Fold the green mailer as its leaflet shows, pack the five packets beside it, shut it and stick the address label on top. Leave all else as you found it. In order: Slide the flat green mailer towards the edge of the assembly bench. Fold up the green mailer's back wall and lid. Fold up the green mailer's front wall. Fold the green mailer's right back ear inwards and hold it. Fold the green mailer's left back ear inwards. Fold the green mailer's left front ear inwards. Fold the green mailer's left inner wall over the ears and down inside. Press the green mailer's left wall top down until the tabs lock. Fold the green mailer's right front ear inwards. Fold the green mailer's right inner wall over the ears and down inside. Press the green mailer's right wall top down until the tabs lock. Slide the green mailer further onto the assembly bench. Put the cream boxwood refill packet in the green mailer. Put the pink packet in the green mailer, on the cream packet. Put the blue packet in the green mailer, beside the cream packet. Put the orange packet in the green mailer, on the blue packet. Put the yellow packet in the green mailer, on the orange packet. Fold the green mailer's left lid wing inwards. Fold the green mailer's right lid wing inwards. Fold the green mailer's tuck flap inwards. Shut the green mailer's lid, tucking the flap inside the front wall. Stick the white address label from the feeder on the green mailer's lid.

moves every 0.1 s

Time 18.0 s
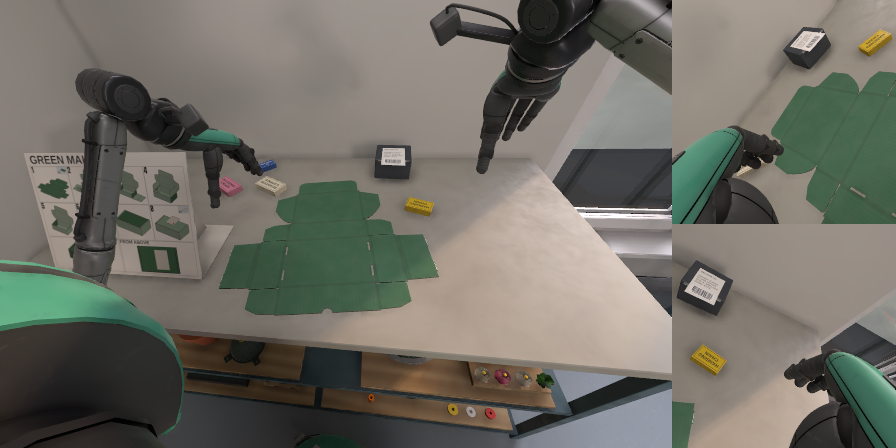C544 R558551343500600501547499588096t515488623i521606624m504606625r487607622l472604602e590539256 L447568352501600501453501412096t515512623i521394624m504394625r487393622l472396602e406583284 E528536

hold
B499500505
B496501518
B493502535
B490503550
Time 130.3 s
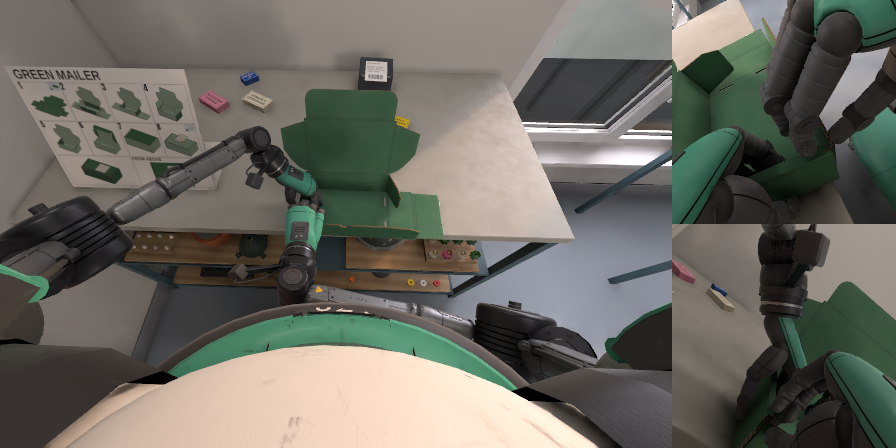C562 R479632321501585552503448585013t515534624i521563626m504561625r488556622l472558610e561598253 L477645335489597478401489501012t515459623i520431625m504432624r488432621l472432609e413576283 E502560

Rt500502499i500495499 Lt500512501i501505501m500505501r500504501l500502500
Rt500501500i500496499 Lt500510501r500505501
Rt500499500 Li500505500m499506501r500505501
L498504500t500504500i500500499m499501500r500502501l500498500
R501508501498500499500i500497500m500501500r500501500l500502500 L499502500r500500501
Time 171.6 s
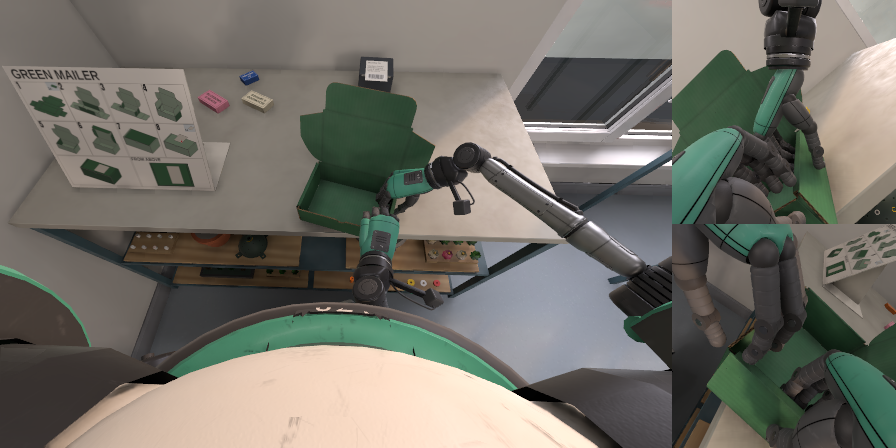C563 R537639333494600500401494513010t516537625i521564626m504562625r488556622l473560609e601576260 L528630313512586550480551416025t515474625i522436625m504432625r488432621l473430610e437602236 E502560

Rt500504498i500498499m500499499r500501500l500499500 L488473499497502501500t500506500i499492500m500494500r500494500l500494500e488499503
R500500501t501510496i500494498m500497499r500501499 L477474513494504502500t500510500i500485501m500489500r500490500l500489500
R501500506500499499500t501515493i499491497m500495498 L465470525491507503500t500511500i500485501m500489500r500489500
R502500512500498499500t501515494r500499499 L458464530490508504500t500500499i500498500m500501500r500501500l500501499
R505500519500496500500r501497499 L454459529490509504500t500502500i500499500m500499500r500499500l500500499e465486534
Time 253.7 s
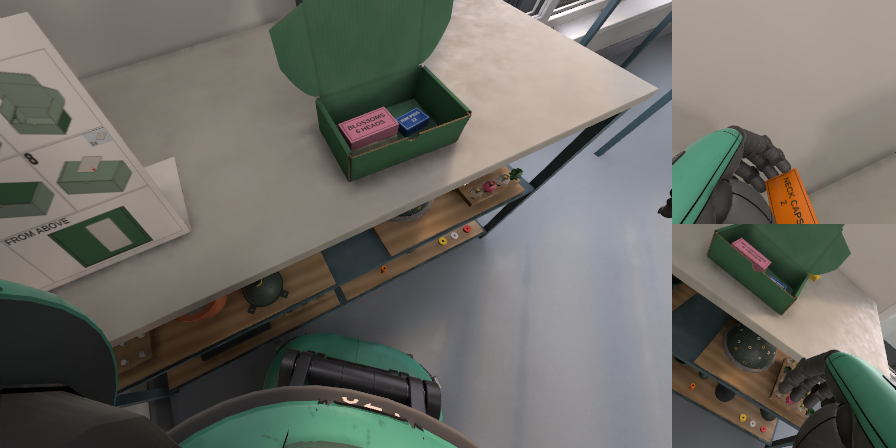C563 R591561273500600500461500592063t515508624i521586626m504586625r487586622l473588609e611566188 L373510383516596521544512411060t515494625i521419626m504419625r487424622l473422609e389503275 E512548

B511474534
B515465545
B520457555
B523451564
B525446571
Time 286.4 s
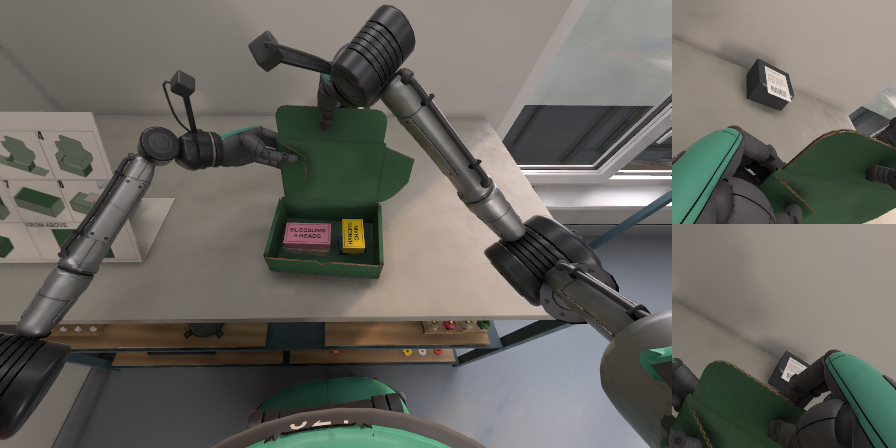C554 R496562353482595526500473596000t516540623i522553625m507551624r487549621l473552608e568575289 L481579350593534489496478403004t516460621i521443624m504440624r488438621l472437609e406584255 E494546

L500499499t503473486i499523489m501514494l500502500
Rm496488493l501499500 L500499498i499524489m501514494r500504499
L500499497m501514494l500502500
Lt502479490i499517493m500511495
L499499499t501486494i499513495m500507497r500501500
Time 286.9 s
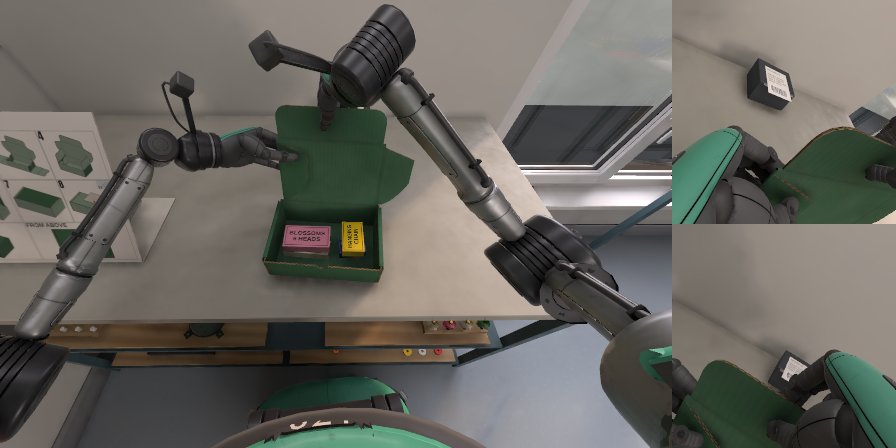C554 R496562353482595526500473596000t517540624i522553625m509551624r487549621l474552609e568575289 L481579350594533489496478403002t515460621i520444624m505442624r488441621l472440609e406584255 E494546

L497500499t500493498i500507498m500504499l500500499
L493501498t500499500i501501500m501500500r501500500l500499500
L487502497t500500499i501500500m500500499r500499500
L480503496t500501499i500499499m500499499r500498500l500498500
Rm497487492r502492496l502498499 L468502497t500499499i500502499m500502499r499500500l500499500
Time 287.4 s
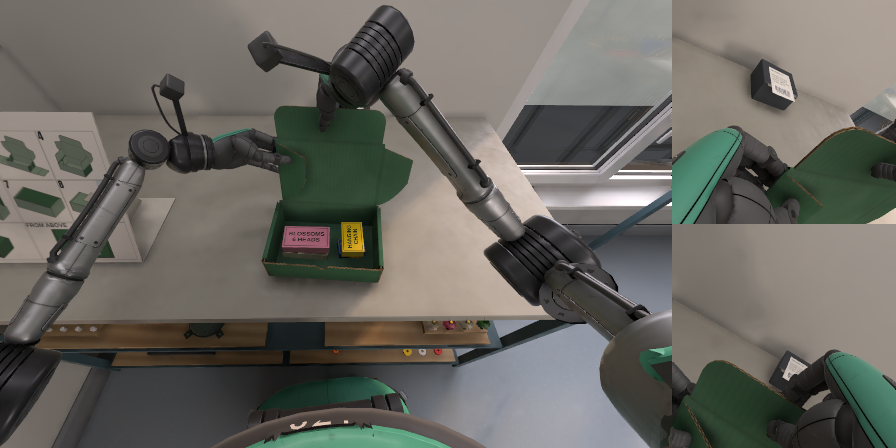C554 R496563353482595526499474596000t517540624i522553625m508551624r487549621l474552609e568575289 L476580349594533489496478403008t515463621i521440625m505439625r488438621l472439609e404584253 E494546

L453501499t500499500i500502499m500502499r500500499l500499500
Rt504539477m498488493 L454499500t500505501i500496499m500496499r500495500l500492500
Ri497478488m501492496r501493496l501499499 L474499500t500514502i500488500m499488500r500489500l500489500
Rm502494497r501494497l498502500 Lt500515503m499488501r500490501l500489500
Li500492501m499492501r500493501
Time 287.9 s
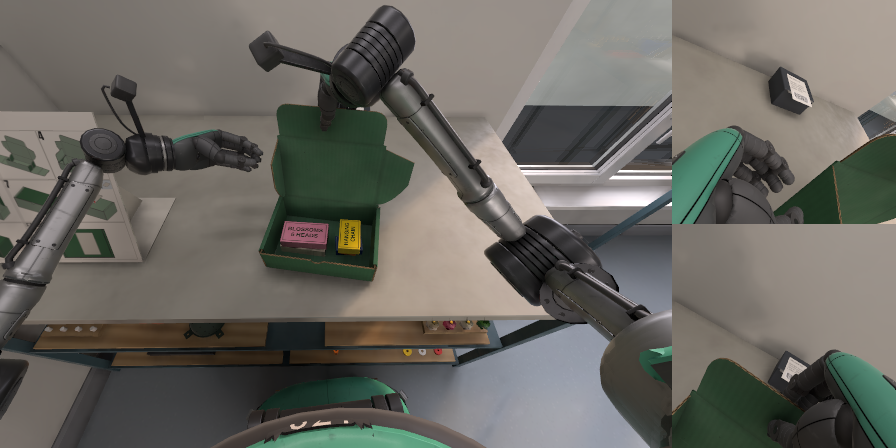C554 R496562353482595526500473596000t516541623i521554625m503551624r488548621l475551608e568575289 L461580349594533489496478403027t515473623i521431625m504431624r488430621l472428609e399582250 E494546

Rm501492496 Lt500506502l500497500
Lr500499500
Li500499500
Rt502530485i498482491m501494497r501495498
Rt500511496i499494498m501498499r500498499
Rt500499500i499500500m500501500r500501500
Rt500499500i499501500m500502500l500502500
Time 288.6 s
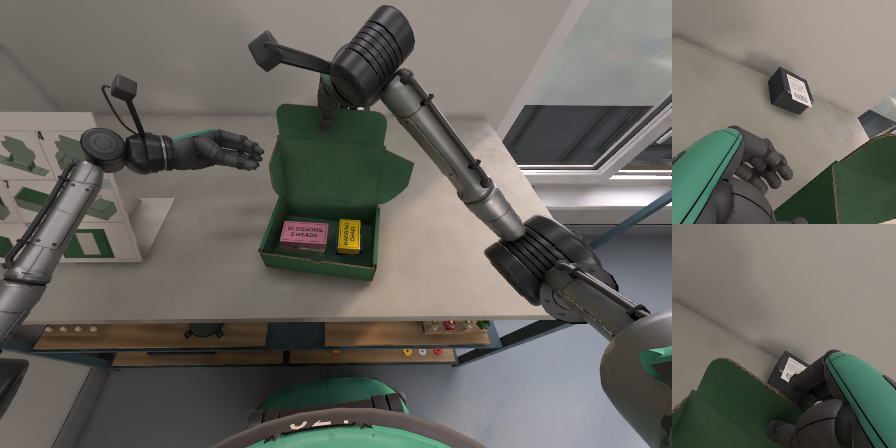C554 R496562353482595527500473596000t516540624i521555626m503552625r487549621l473553608e568575289 L461580349593534489496478403036t515479625i521428625m504428625r488427622l472425609e399582250 E494546

Rt500499500i500502500m500502500r500502500l500503500
Rt500499500i500502500m500502500r500502500l500503500
Rt500495500i500505500m500507500r500509501l499507500
Rt499492500i500507499m500508500r500512500l499508501
Rt499494500i500505499r500509500l500508501
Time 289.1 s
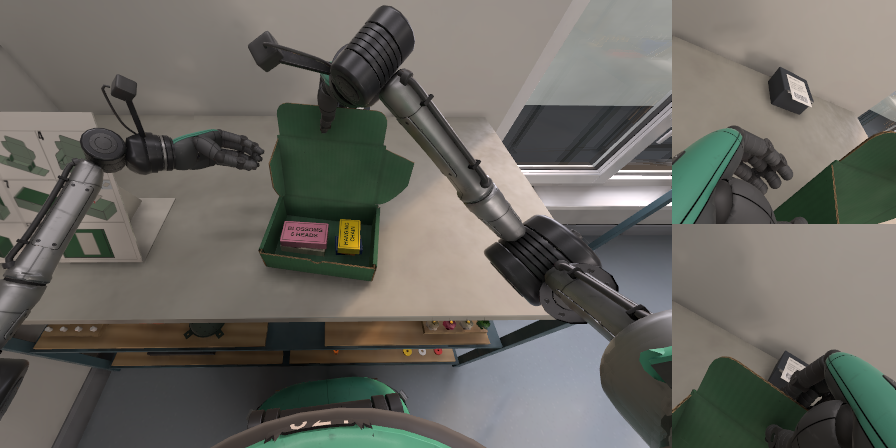C554 R496562353482595527500473596010t516534624i521561625m503559625r488557622l472560608e568575289 L461580349594534489496478403036t515479625i521428625m504428625r488427622l472425609e399582250 E494546

Ri500502500r500505500
Rt499497500i500502500m501504500r500504500l500504500
R505498499t500492500i500507500m501508500r500509500l500509500
R511496498500501501500t500497500i500503500m501504500r500504500l500504500 L500498500501500501500t500502499i500498500m500498500r500498500l500498500
R522495495498505504500t500493500i500507500m500507500r500507500l500507500 L498488505504503505500t500503499i500497500m500497500r500497500l500497500
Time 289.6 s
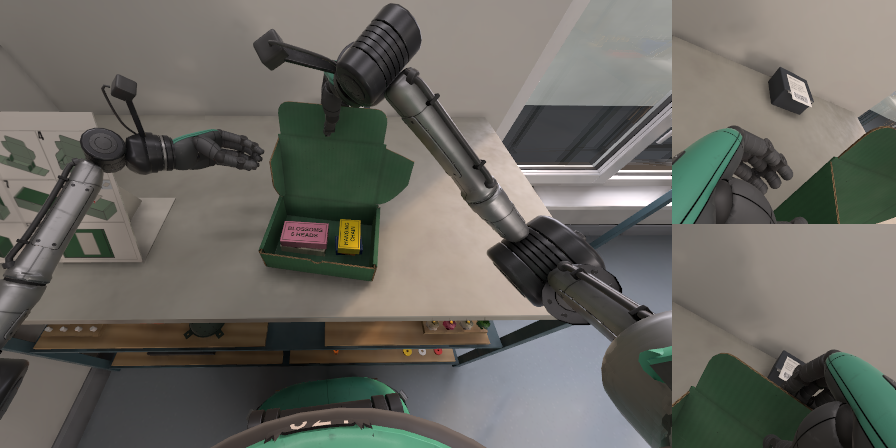C554 R498562353482595527501473596026t515526624i521568625m504567625r488568622l473570609e570575288 L461580349593534489496478403037t515479625i521427625m504427625r488427622l472425609e399582250 E494546

R532495492497509509500t500492500i500507500m500508500r500508500l500508500 L497476511508506511500
R545494490496512515500i500507500 L498466514513507516500t500502500i500499500
R553495489495512520500 L501462514518507519500
R553498489494506524500l500501500 L507464510521505520500
R549503491495499527500 L515469504523502519500
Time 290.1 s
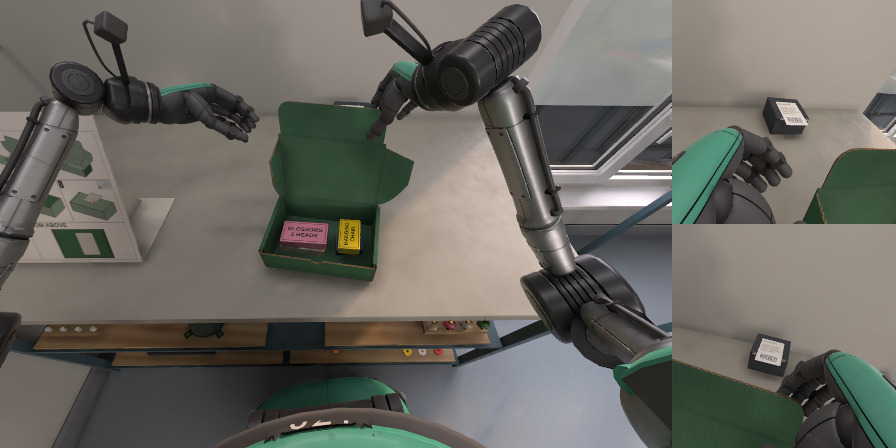C554 R520559347459588524523484596042t515519624i521575625m504575625r488576622l473578609e582583275 L460565355579561492489502401042t515482624i521425625m504425625r488424622l472422609e398573260 E494546

R545508496496496528500 L528479499519500522500
R540512502496495527500 L542488495514499525500
R533520513492494526500 L553495492510498528500
R524528523488493525500 L557499491509497528500t500497500i500502500m500502500r500503500l500503500
R515534524488491525500 L560501490509497524500t500495500i500505500m500504500r500505500l500505500
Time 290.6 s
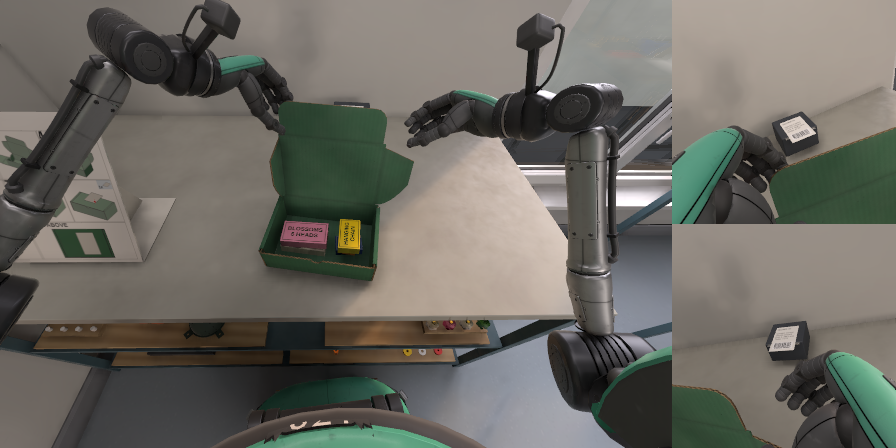C554 R537567351420560509515506599042t515518624i521576625m504575625r488576622l472578609e585593258 L481561353544589512484521404041t515481624i521425625m504425625r488425622l472423609e403566271 E494546

R508537518491491524500 L561502489508498519500m500504500
R503534508494493520500 L551502489506499514500t500496500i500502500m500501500r500504500l500504500
R499527500497496515500 L537501491504500509500t501487498i500505499m500502500
R498515498500498508500 L519502494502500505500t502473491i500514496m500507498r500502500l500502500
L506502496t503469488i500517495m500509497r500504500l500504500
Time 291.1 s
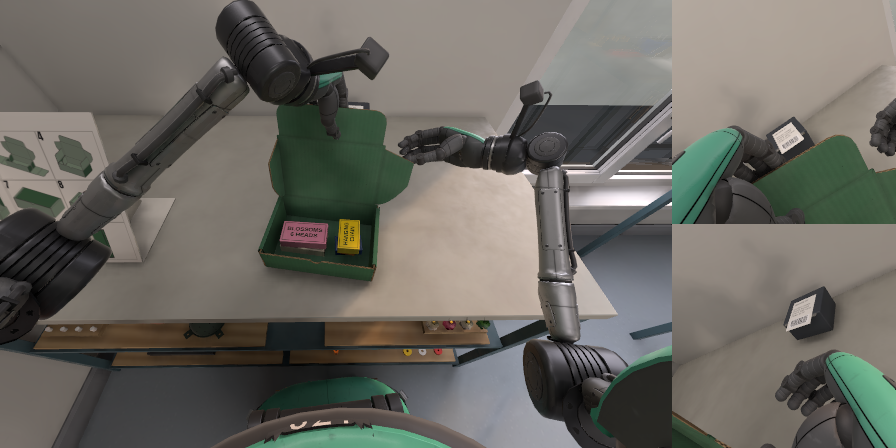C554 R538580354405531494499517598042t515519624i521576625m504575625r488576622l472578609e578597255 L503562349522595522481527406019t516466622i521434624m504430625r488431622l473429609e418563281 E494546

R499500499500500500500 Lt503471486i499518494m500511497r500505500l500505500
Li499513496
L500500500t502482491i499518494m500508498r500503500l500503500
R500499500 Li500520493m500507498r500505500l500505500
Lt503481490i500521492m501508498r500505500l500506500
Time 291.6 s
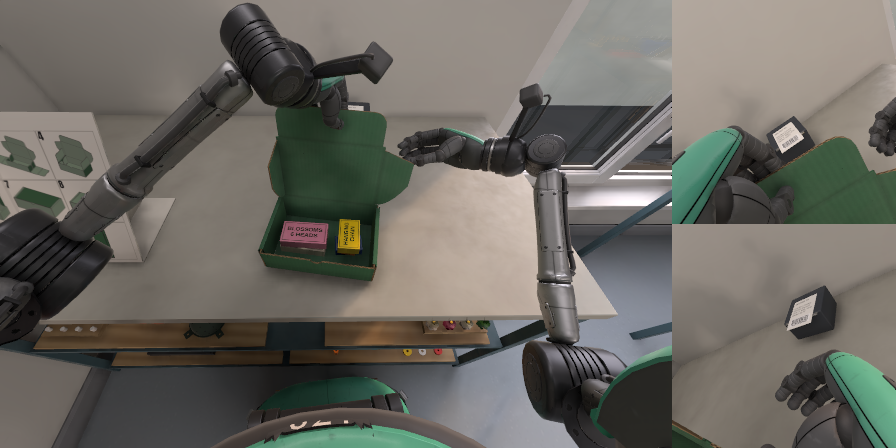C554 R538581354405531494499517598042t515519624i521576625m504575625r488576622l473578609e578597255 L503562349522595523481527406000t517451617i520440624m504440623r488437622l473435609e419564281 E494546

Lt503480489i499522491m501509498r500505500l500506500
L500501499500500500500t503479488i498523490m501509497r500504500
Lt502478487m500510496e497498501
Lt503477487i503524490m500510496r501506498l501503499
hold
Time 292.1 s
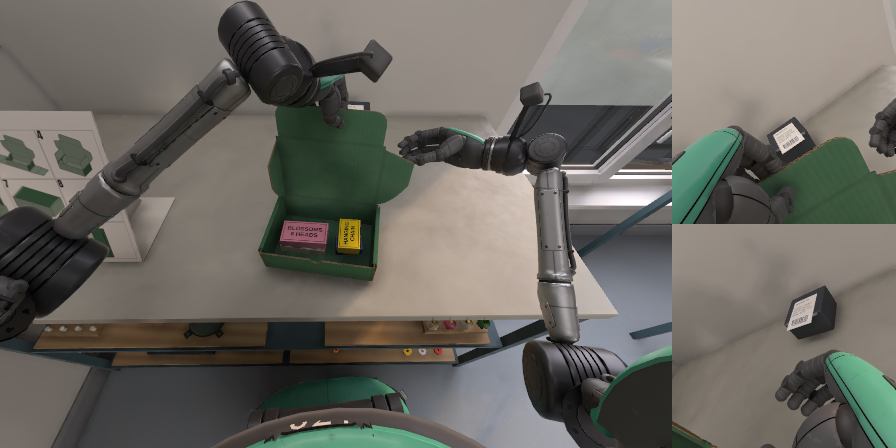C554 R538580354405531494499517598042t515519624i521576625m504575625r488576622l473578609e578597255 L503562348523595523481527406000t517451618i520440624m504441624r488442622l472439609e418563282 E494546

R499499499
R496498491 L500502500
R491497481 Lt503476485i502525488m501510495r500504498l501501500
R488497476501504499500
R486497476503508499500t500497501e489511470
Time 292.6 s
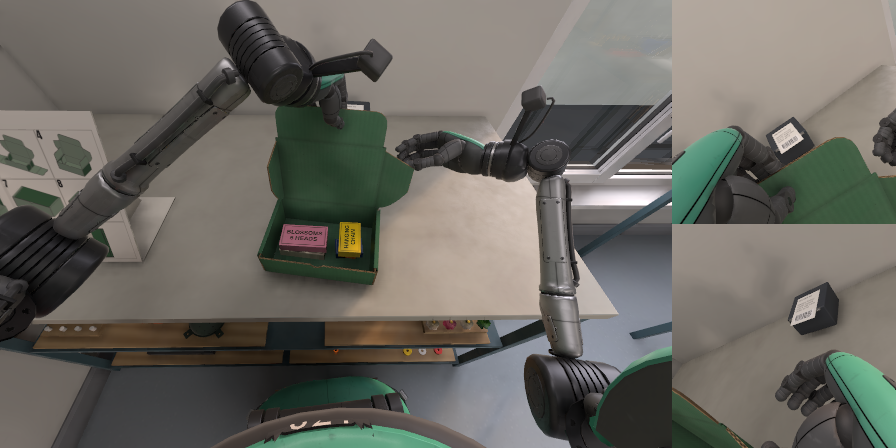C554 R535579348405532496502517599039t515522624i521576625m504575625r488576622l472578609e578599249 L503562348523595522481527406000t517451619i519441625m504442624r488443622l472439609e418563281 E494546

R482496479504510498500e485510470
R477496484504510498500t500495501
R474497492502507499500t500494501
R473498499501503500500t500499501i500497500m500498500r500497500l500497500
R475498503t500502500i500495500m500496500r500495500l500495500e497500504
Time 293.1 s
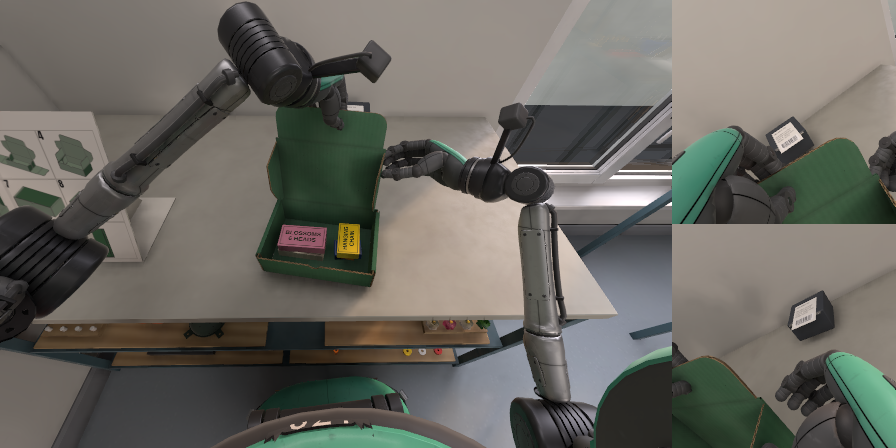C554 R525578343407534511515512598041t514519624i521575625m504575625r488576622l472577609e571603239 L503562348523595522480527406000t517451619i520441625m504442624r488442622l472439609e418563282 E494546

R478498505t501505500i500493500m500493500r500495500l500495500e506498507
R485499505t501505500m500496501r500495500l500495500e506498507
R491499505t502499500i500495500m500496500r500495500l500495500
R495499503i500496500m500496500r500495500l500495500
Rt502505499i499498499m500499499r500495500l500495500 Lr500503499
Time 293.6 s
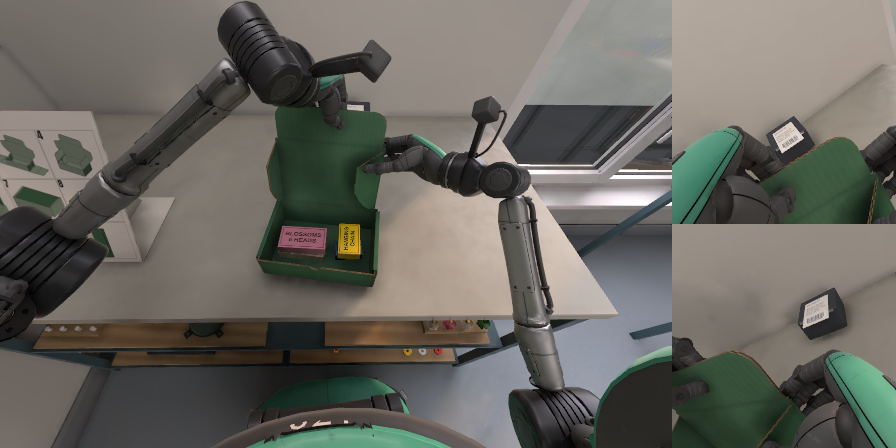C554 R518577345406534510515512598031t514521624i521566625m504568625r488567622l472569609e572602242 L503562348523595522481527406000t517451619i520441625m504442624r488443621l473439609e418563281 E494546

Rt502509499i499499500
Rt501510499i500499500m500501500r500497500
R500500501i500499500
Rt501506499i500498499m500498500r500498500l500498500
Rt501506499i500498499m500497500r500498500 Lt501477485i500526487m500511494l499501500
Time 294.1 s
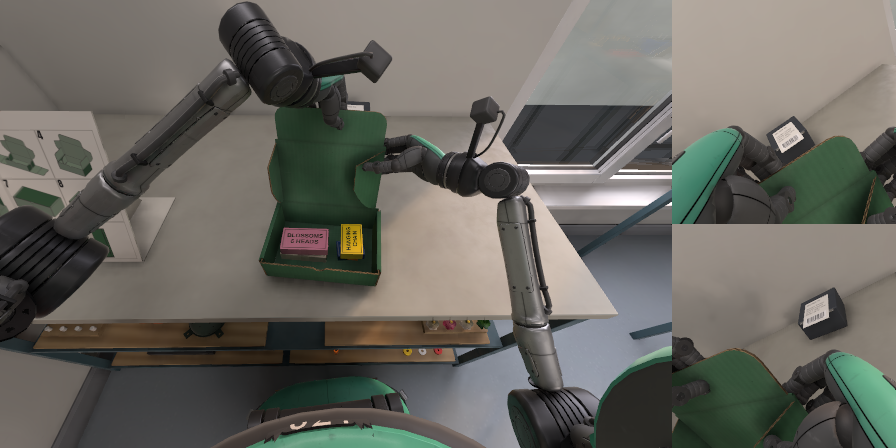C554 R518578345406534510515512598024t514527624i521564625m504567625r488563622l472565609e572602242 L503562348523595522481527406000t517451619i520441625m504442624r487443621l473440609e418563281 E494546

R501500501i500498500l500498500
hold
Rt501506499m500499500r500499500l500499500
Ri500498500m500499500r500498500l500498500
Rt501506499m500498500
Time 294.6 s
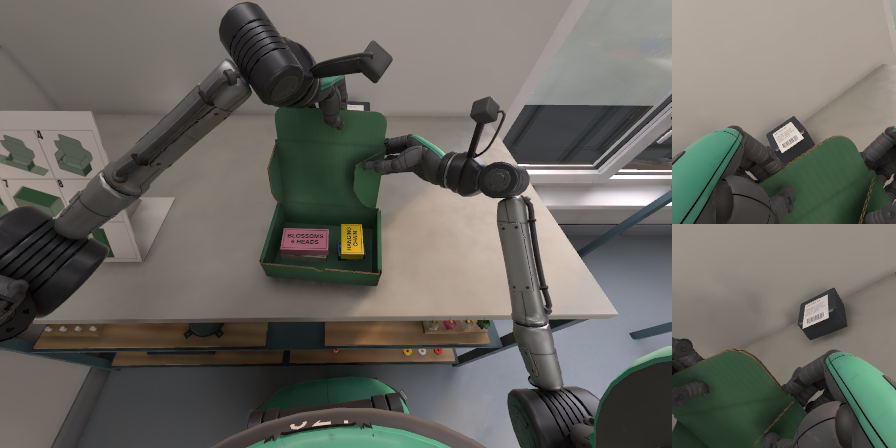C554 R518578345406534511515512598019t515529624i521562625m504564625r488561622l472563609e572602242 L503562348523595522481527406000t517451618i519441625m503442624r487443621l472441609e418563281 E494546

Rr500498500
R500499499t501507499i500497500m500498500l500499500
R500499498t501508498i500496499m500498500r500498500l500498500
R500499497t501509498i500495499m500498500r500497499
Rt501509497i500493498m500497499l500498500
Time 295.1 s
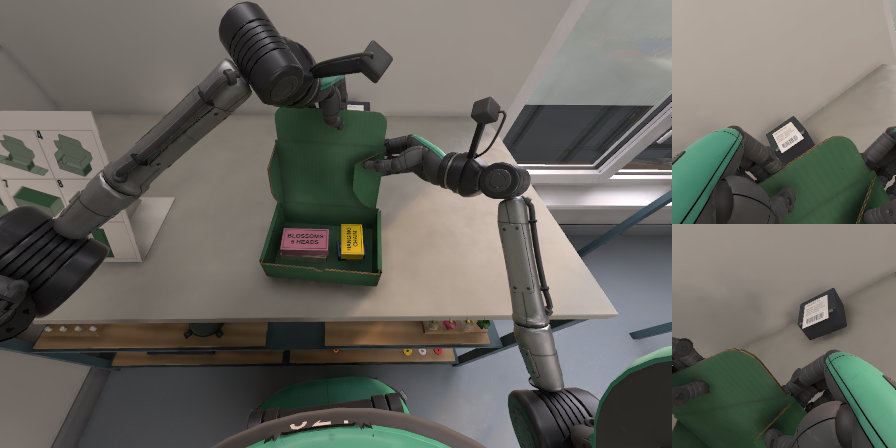C554 R518577344407534511515512598014t515533623i521561625m504562625r487560622l472560609e572602242 L503562348523595522481527406000t517451618i519441625m503442624r487443621l472441609e418563281 E494546

Rt501509498r500496498
Rt500509498i500492498m500497499r501496498 Lt501477486i500526486r500501500l501501500
Ri499492497m500497499
Rt500509497i499491497m500496499l501499500
Rt500509497i499490497m500496499l501498500
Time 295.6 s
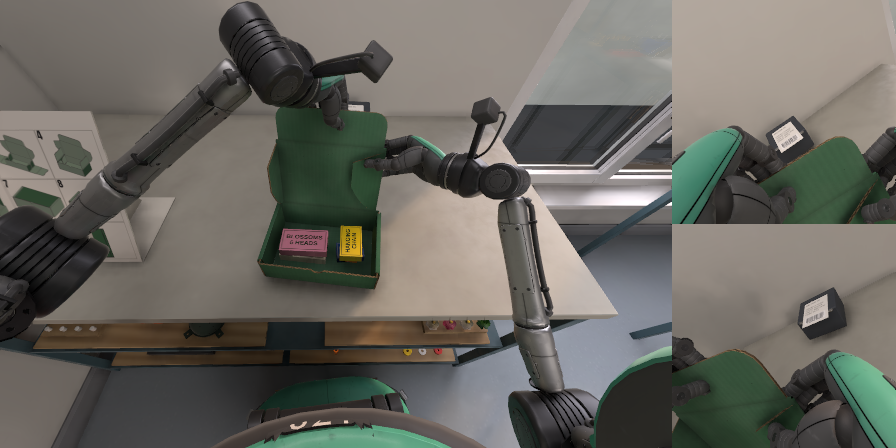C554 R518578344407534511515512598005t515539623i520559624m504559624r488557621l472559609e572602242 L503562348523595522481527406000t518452619i521441625m503442624r487443622l472440610e418563281 E494546

Rt501510496i500490497
Rt501510496i500489496m500497499l500498500
Rt501511496i500489496m500496499 Lt499486493i499515494m501506497
Rt501512496i499488496r500498500 Lt500499500i500501500m500501500r500501500l500501500
Rt501513495i499487495 L500495501500498500500t500501500i500499500m500499500r500499500l500499500
Rt501515494i499486495m500495498l500499500 L501486501500495500500t500501500i500499500m500498500r500498500l500498500
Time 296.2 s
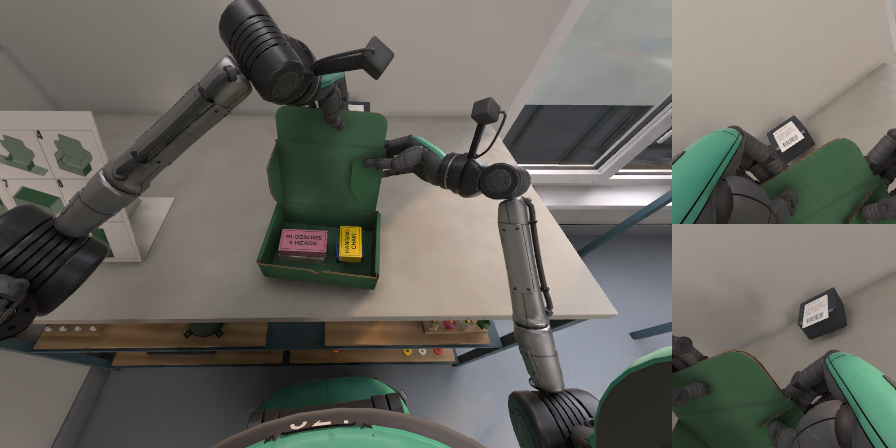C554 R518577344406534511515512598002t515540622i520557625m504557624r488556621l473556609e572602242 L503561348522595522482526405000t518455620i521440625m504441624r487442622l472439610e418562282 E494546

Rt502517493r500497499 L503475505499494500500t500499499m500500499r500499500l500499500
Rt502518493i500485494m500495498l500499500 L506467512496497501500t500498499m500499500r500499500l500499500
Rt502520492m501494498r500497499l500499500 L507471521495500501500t500505500i500495500m500495500r500494500l500494500
R500500500t502521491i499484493l500499500 L507487528495501501500t498518503i500488500m500488501r501491499l500491500
Rt502523490i498483493m501494498l500499500 L508505526495501501500t498515504i500494500m500493501r500493500l500493499
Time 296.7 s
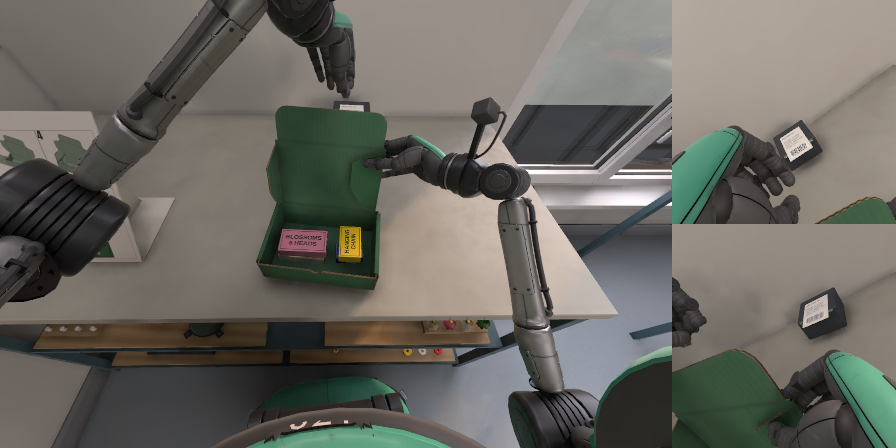C554 R518578344407534511515512598002t515539623i520556625m505556624r488555621l472555609e572602241 L506550358520597515485519403017t517464621i521432625m504433624r488435621l472432610e427553289 E494546

L510518515495501501500t498517504i500492500m500491501r500491500l500492499
Rt503525489i500482493m500493497r500497499l500499500 L509521499493501501500t499516502i500490500m500490500r500488500l500489500
Rt503526488i501481492m500492497l500498500 L506514485487501501500i500491500m500491500
Rt503527487i502480491m500492496 L502505476485500502500t500509500i500495500l500494500
Rt504529485r501497499 L500504472488500502500t500508501e496493501
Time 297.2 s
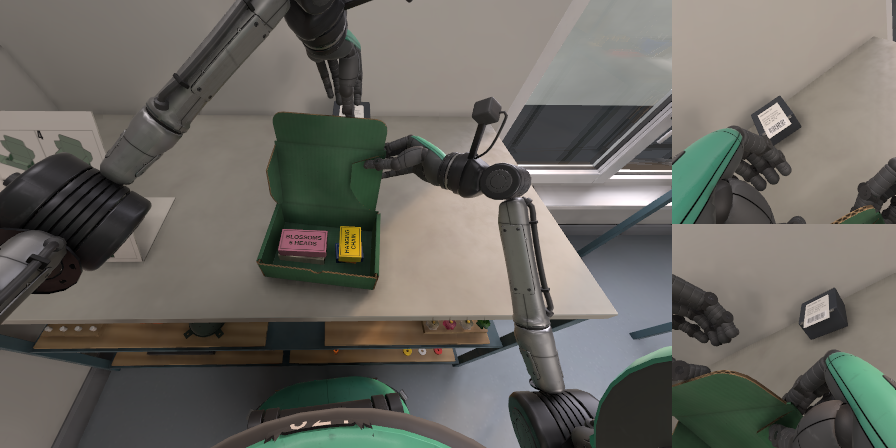C554 R518577344406534510515512598001t514538623i517554624m504554624r487554621l472554610e572602242 L509557353517598496484499401040t514478623i521422625m504422625r488422621l472420609e433552290 E494546

Rt505531484i503481491l501498499 L499507471493501501500t501509501e485495498
Rt505533483 L498510470498501500500t501510501e482503495
L498513471501501500500t501511501
Rt505535481 L498518474t501513501
Rt506536481m500493497l500497499 L498518481t501515501
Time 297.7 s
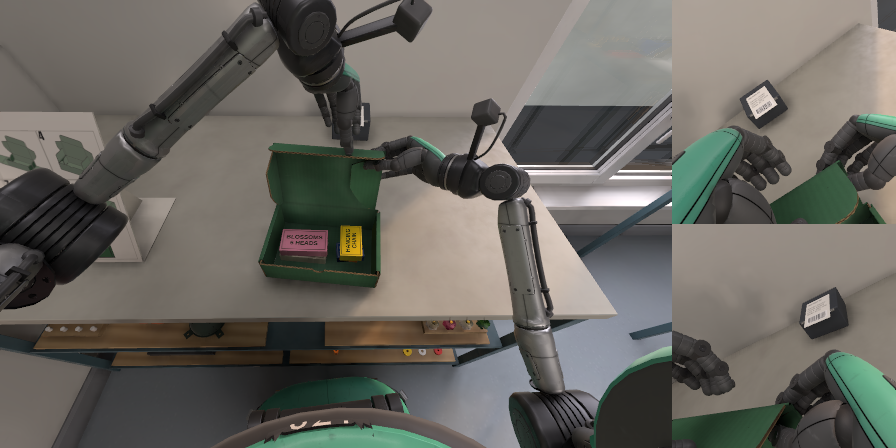C554 R517577344406534510515511598001t514538623i520553625m504554624r488555621l472554609e572602242 L507564339517598494483497402045t516482624i521422625m504422625r488422621l472420609e426555288 E494546

Rt506537480i499481490m500492496r500496499 L499512490499501501500t500513501
hold
Rt505537479i499477488m501491495 Lt499497500
Lt499493500m501501501
Rt505538478i498476488m501490495r500495498 Lt499492500m501502501
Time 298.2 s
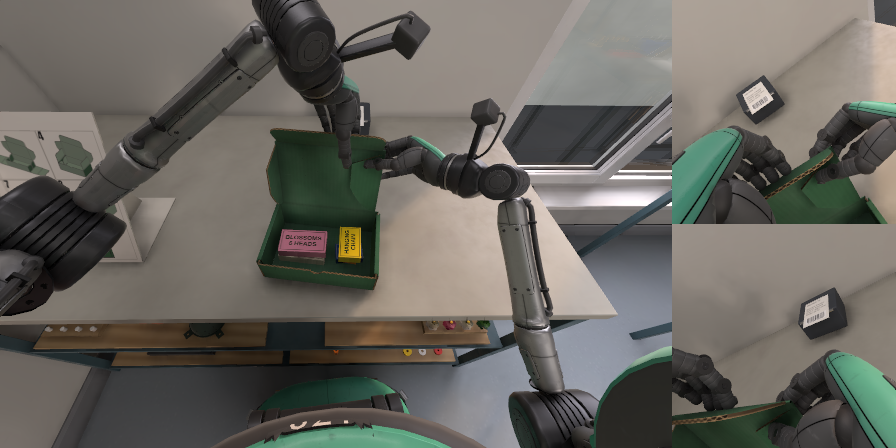C554 R518578344406534510515512598001t515539623i520555625m504555624r488554621l472553609e572602242 L507565338516599494482497402051t515488625i521422625m504421625r488422621l472420609e425557287 E494546

Lt500495500
L499494502502500499500i500501501
L497481506506499499500
L496469511509498499500
L497467515509498499500
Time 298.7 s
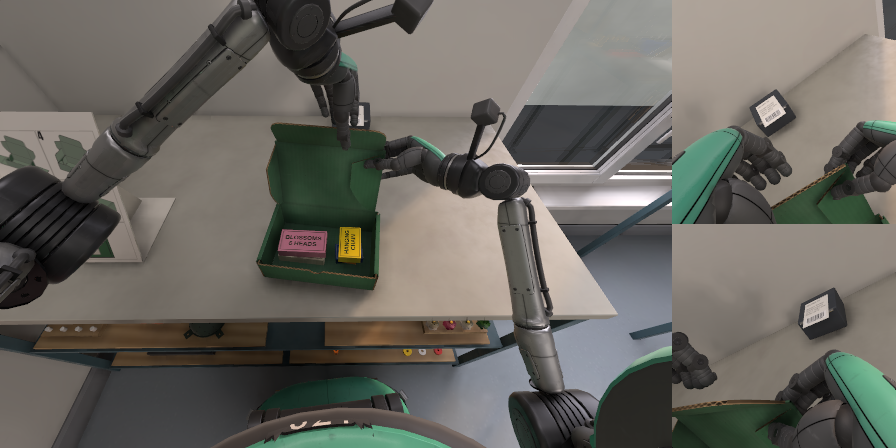C554 R518578344406534511515512598001t515539623i521555625m504554624r487554621l472553609e572602241 L506557341517598503483506402046t515484625i521423626m505423626r488422621l472420609e424554287 E494546

L499472521508498498500
L501480527507499498500m499499500
L503491531505499499500
L503504533
L503514524497500500500
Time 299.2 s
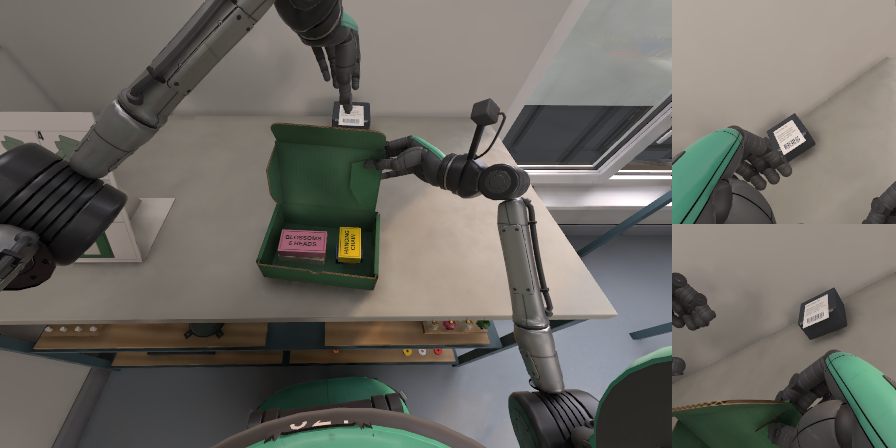C554 R518578344406534511515512598001t515539623i521555625m504554624r487554621l472553609e572602241 L507552356519598510485513402047t515484625i521423626m504422626r488422621l472420609e428549290 E494546

L500518507487500501500
L499518491482500502500
L498515482484501502500
L498513479489501501500e495501499
Ri498476487 L498513478494501501500e487499498
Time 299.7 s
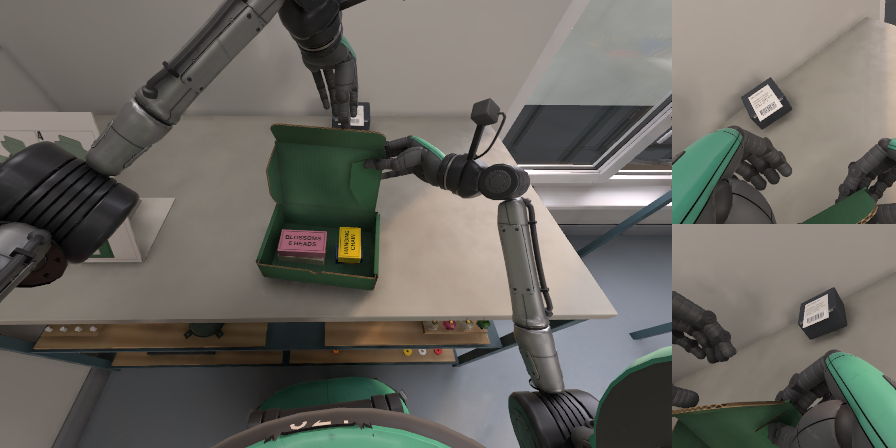C554 R518578344406534510515512598001t515539623i521555625m504554624r487554621l472553609e572602241 L507560350516598486484489402046t515483625i521423626m504422626r488422621l472420609e431549290 E494546

L497516479496501501500e486501497
L498519482495501501500t500502500e490506496
L499517487495501501500
L500510493t500506500i500499499
L500504497
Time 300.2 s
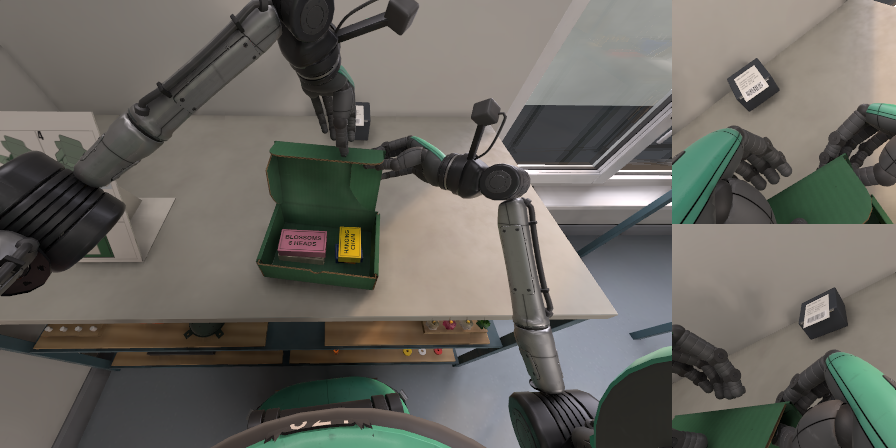C554 R518578344406534510515511598001t515538623i520554625m504554624r487554621l472553609e572602241 L506566343514597480483483403043t515480624i521423626m504422626r488422621l472420609e427551289 E494546

R500500501 Lt499508500
Lt499508500
hold
L500502501499500500500i500501500m500501499l500501500
L501503503496500500500t499504501
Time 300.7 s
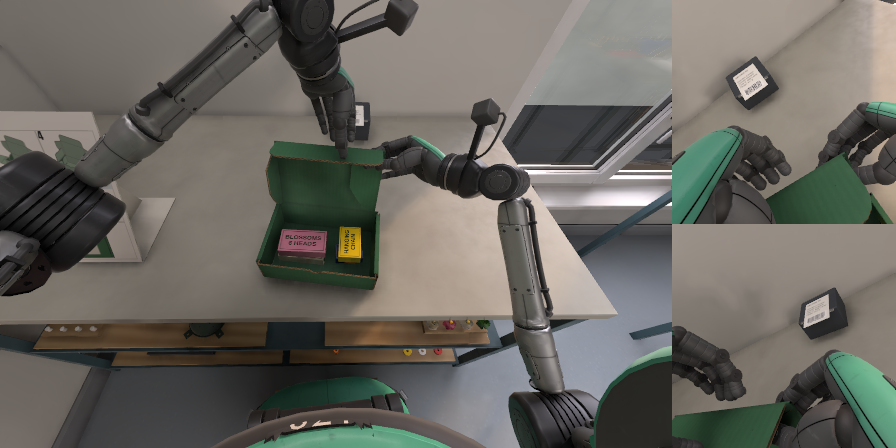C554 R518578344406534510515511598001t515539623i520554625m504554624r487554621l472553609e572602241 L506567343514597479483481403048t515485624i521422625m504423625r488422621l472420609e427551289 E494546

L499505503494501500500t500500501r500501500l500502500
L494508501493501501500t500492500i500503500m500502500l500501500
R500501499498500500500t502523490i499486494m501495498r501498499l500499500 L491509500495501501500t501483498i500507500m501504500
R500502494494498500500t500502500i500499500m500499500r500499500l500499500 Lt500478495i500510498m501506499r500501500
R502504491492498500500t500499500i500501500m500501500r500501500l500501500 Lt498502500i500498500m500499500
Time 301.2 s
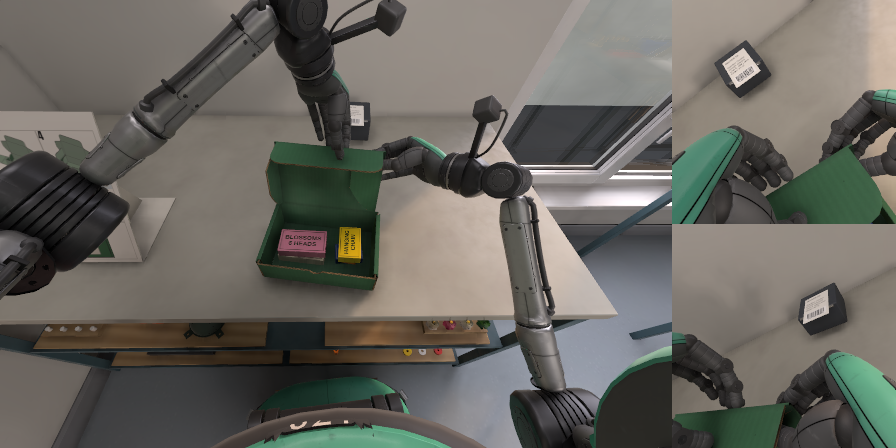C554 R518578343406534507513516598003t515537624i520555625m504555625r487555622l472553610e572602242 L504569343513595470482473406027t517471622i521431624m504427624r488423622l473421609e428551289 E494546

R506506492494499500500t500499500i501502500m500501500r500501500l500502500 L500501501500500500500t497509501
R511506494t500501499i500500499m500500499r500500499l500501500 Lt497515502
R517504494t499502499i500501500m500501500r500501500l500501500 Lt497511501
R528502494t500498499i500505500m500505500r500506500l500506500 Lt498508501
R544501493t500491499i500512500m500512500r500510500l500514500
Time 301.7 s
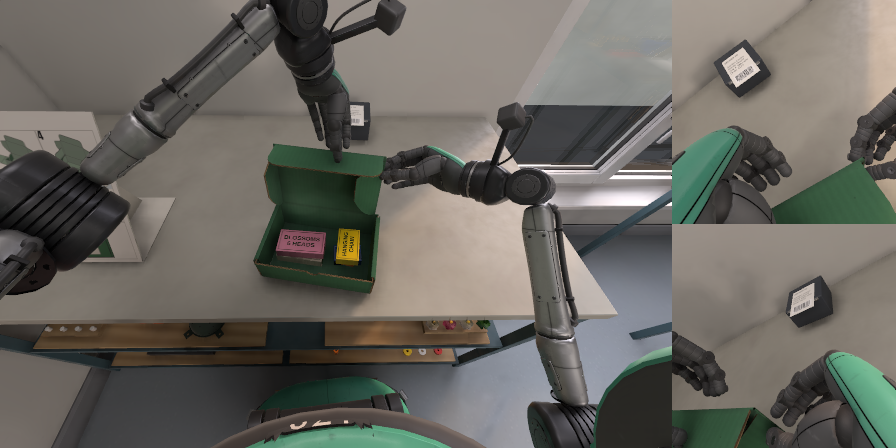C554 R527580339406534506513519597010t515534624i520558625m504558625r487558621l472558609e576601238 L504569343513594470482472406049t515488625i521424625m504424625r488423622l473421609e428551289 E494546

R548504495502497499500t500495500i501506500m500506500r500507500l500506500 Lt498502500
R537512501506493497500t500492501i501508501m500508501r500509500l500508500 Lt498499500
R520521512509489494500t500497501l500506500 Lt499497500
R506529525508488493500t500492500i500509500m500509500r500510500l500510500 Lt499495500
R493534534504490493500t500488500i500513500m500513500r500513500l500513500 Lt499494499
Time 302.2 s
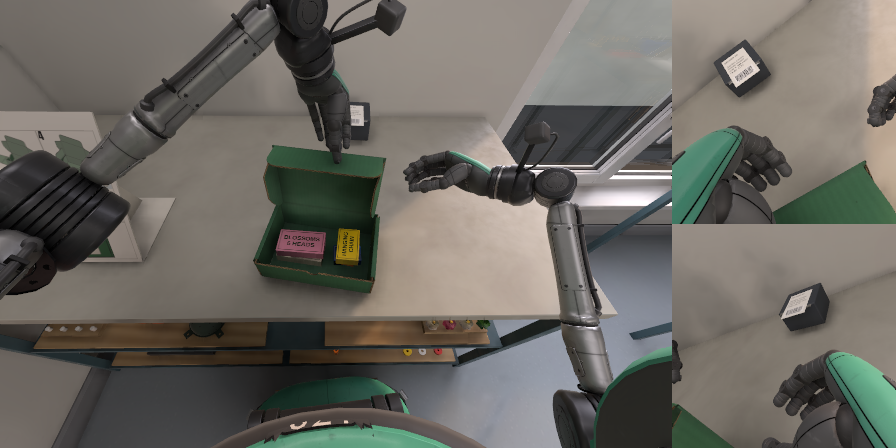C554 R540590345409541496499508600033t515523624i521571625m504571625r487572621l472572610e583598240 L504569343513594470482472406050t515488625i521424625m504424625r488423622l473421609e428551290 E494546

R479535538500493493500t500484500i500516500m500516500r500514501l500517500 Lt499493499
R465534532497495492500t500482500i500518500m500518500r500516500l501515499 Lt499493499
R453532519497496492500i500512500r500512500e479501524 Lt499494500
R446530508497498492500l501504499 Lt500494500
R443529502498499492500
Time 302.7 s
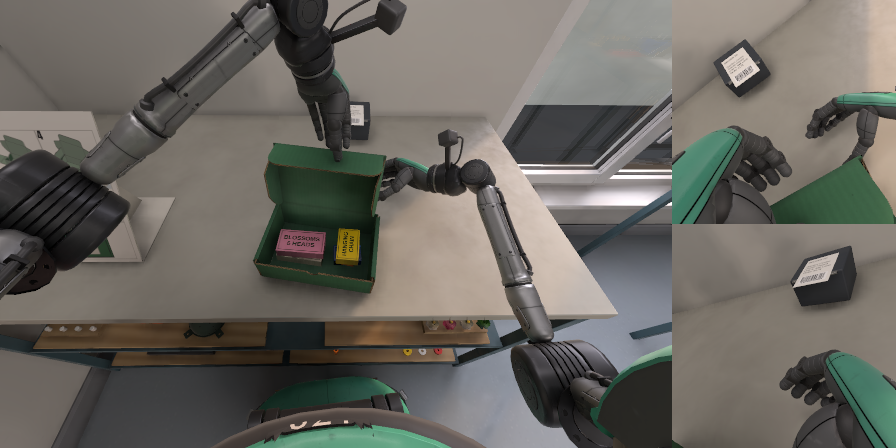C554 R520607356416552486492513599073t515503624i521591626m504591625r487591622l473590609e576597255 L504569343513594470482472406044t515483624i521424625m504424625r488423622l473421609e428551289 E494546

R448524497498499494500l499502500 Lt499495500
R459516491499499497500l499502499 Lt499496500
R473508490
R488503494
R497500498
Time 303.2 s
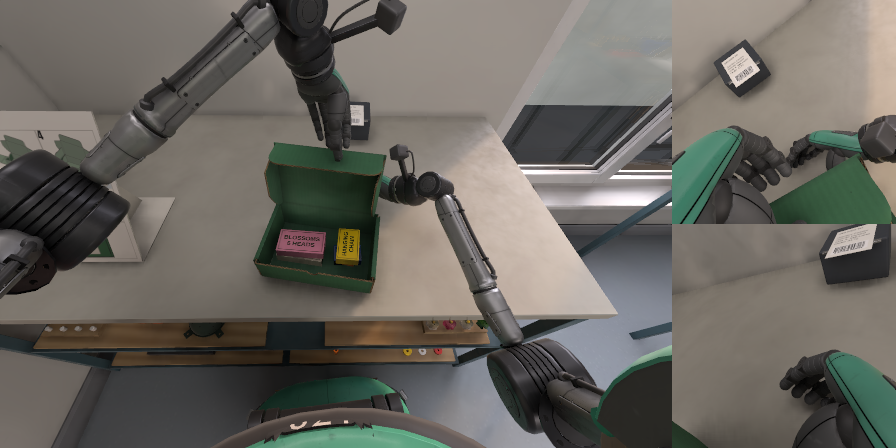C554 R505613353418556484491515599073t515503624i521591626m504591625r487591622l473589609e569599255 L504569343513594470482472406042t515481624i521424625m504424625r488423622l473421609e428551289 E494546

hold
Lt500499499
hold
Lt500499500
R500501500
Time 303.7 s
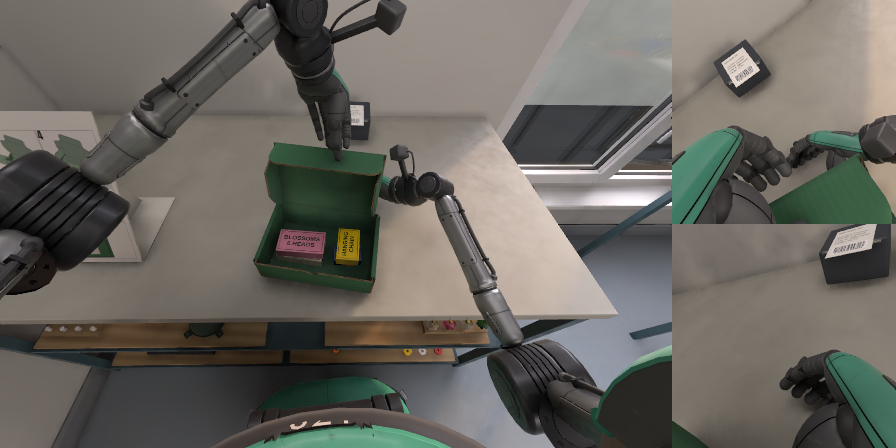C554 R505613353418556484491515599073t515503624i521591626m504591625r487591622l473589609e569600255 L504569343513594470482472406043t515482624i521424625m504424625r488423622l473421609e428551289 E494546

hold
Lt500499500
hold
hold
R500500497500503500500 Lt500499500
R500500495500505500500 L499501499502500500500
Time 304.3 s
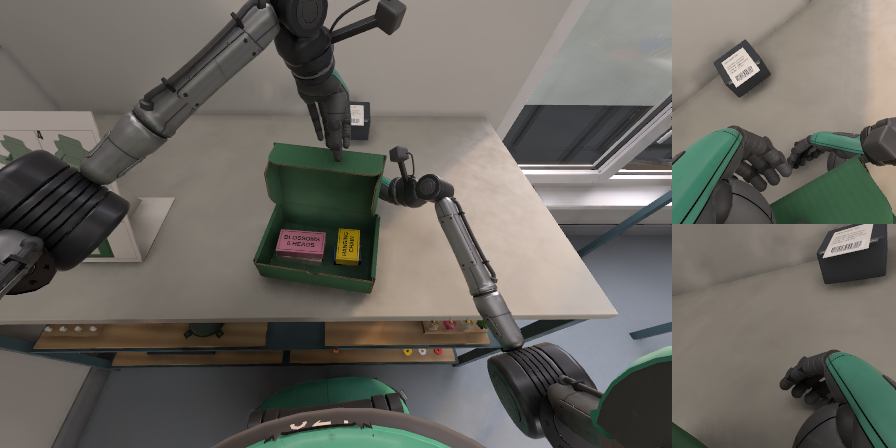C554 R505614352418556487494515599072t515504624i521591626m504591625r487591622l473589609e568600254 L504569343513594470482472406044t515482624i521424625m504424625r488423622l473421609e428551289 E494546

R500500495 L497502488508500500500
L495504476515501500500t499499500
L493505469518501500500
Rt500497500 L492506468518501501500
L493508470518501501500
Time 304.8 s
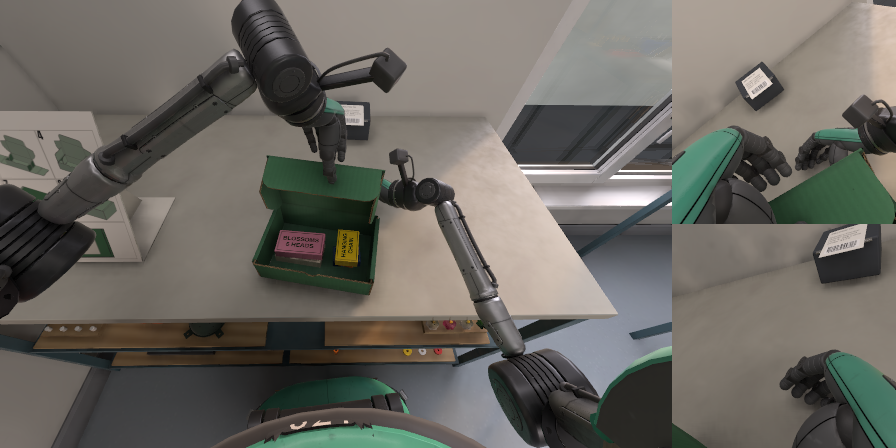C554 R505614351418555488495515599071t515505624i521591626m504591625r487591622l473589609e568601252 L501571331512599496481498402044t516482624i521424625m504424625r488423622l473421609e417557284 E494546

Rt501496500 L495512471518501501500
L495515472517500501500e478511483
L496517473516500501500l500501500e482510483
L497520475515499502500t499500500i500501500m500501500e487511485
Rt500497500 L497522476514498503500r500501500
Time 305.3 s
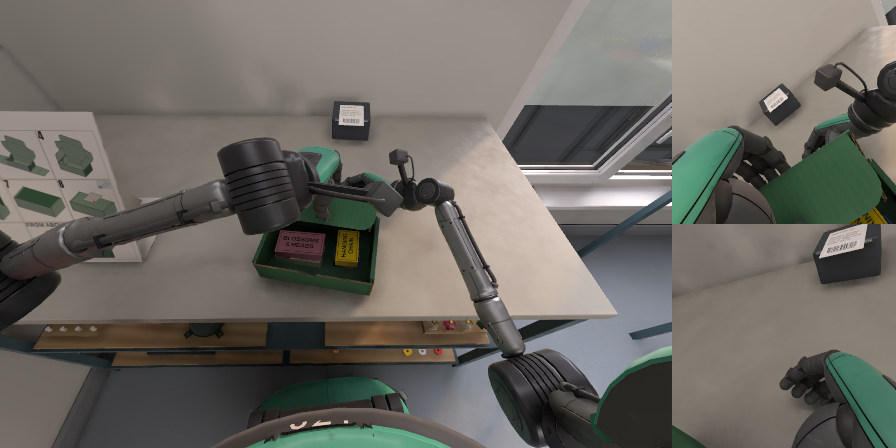C554 R505614351418556488495515599073t515503625i521591626m504591625r487591622l473589609e568601252 L498579318510596524481526405043t514482624i521424625m504424625r488423622l473422609e407563275 E494546

R500500500 L497525478517498502500t501496500i500502500
L497526479522499500500t501491499i500504500r500505500l500505500
Rt500497499 L497527480525500497500t501492499i500503500
L497529481527500496500m500501500e487518473
L497530482528500496500i500503500m500503500r500501500e491518475
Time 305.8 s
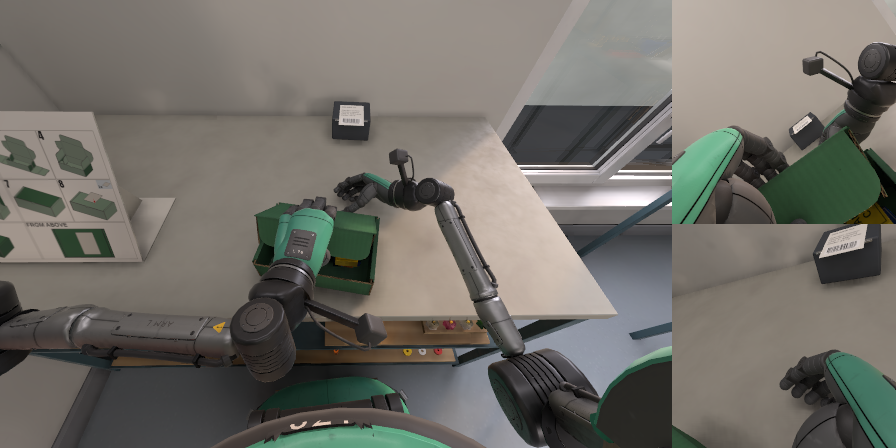C554 R505614352418556488495515599073t515503624i521591626m504591625r487591622l473589609e568601252 L497592309512578561485562423041t515480624i521425625m504424625r488426622l473427609e401572265 E494546

L498529484525501497500i500504500l500501500e496517479
L499520491510501498500t500494499e498510488
L500509499494499499500l500501500e500501498
L500502503485498500500t500494499i500504499m500503499l500501500e501497504
L500502505482499501500t500493499r500501500
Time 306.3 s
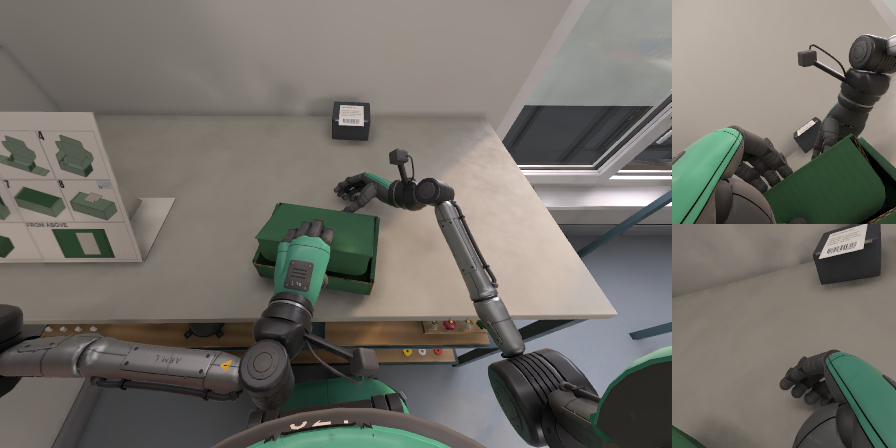C554 R505614352418556488496515599073t515503624i521591626m504591625r487591622l473589609e568600252 L496598306514577562487563424037t515479624i521427625m504426625r488427622l473428609e400575260 E494546

L500504506476500503500l500501500
L500504507473500504500r500501500
L501503505480500503500r500501500
L501501503
Rt500496500
